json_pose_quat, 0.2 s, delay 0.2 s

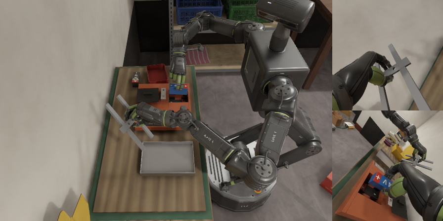R 418 -46 151, 16 25 -96, -1 97 25, 31, tips 15 24 125, 23 69 125, 6 69 125, -10 43 56, -22 42 51. L 616 249 245, 76 4 -64, -57 50 -65, 19, tips 15 -30 124, 24 -63 125, 6 -63 125, -10 -43 56, -22 -42 51. Base. Camera 470 883 1012, 1 -66 -75, -100 1 -3
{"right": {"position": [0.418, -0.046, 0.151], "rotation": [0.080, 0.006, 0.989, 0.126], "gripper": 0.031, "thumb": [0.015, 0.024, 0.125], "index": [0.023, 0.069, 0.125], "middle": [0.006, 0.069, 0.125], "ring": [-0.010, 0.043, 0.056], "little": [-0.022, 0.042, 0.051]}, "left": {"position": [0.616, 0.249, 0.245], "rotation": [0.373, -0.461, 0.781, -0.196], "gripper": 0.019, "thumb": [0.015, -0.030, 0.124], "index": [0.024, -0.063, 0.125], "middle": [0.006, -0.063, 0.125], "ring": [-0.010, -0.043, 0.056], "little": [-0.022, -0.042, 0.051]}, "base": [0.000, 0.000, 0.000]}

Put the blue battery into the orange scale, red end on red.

{"right": {"position": [0.418, -0.047, 0.138], "rotation": [0.081, 0.004, 0.989, 0.126], "gripper": 0.016, "thumb": [0.017, 0.048, 0.117], "index": [0.023, 0.058, 0.122], "middle": [0.005, 0.057, 0.121], "ring": [-0.011, 0.042, 0.056]}, "left": {"position": [0.615, 0.249, 0.245], "gripper": 0.004, "thumb": [0.017, -0.049, 0.118], "index": [0.022, -0.055, 0.123], "middle": [0.006, -0.054, 0.121], "little": [-0.021, -0.041, 0.052]}}
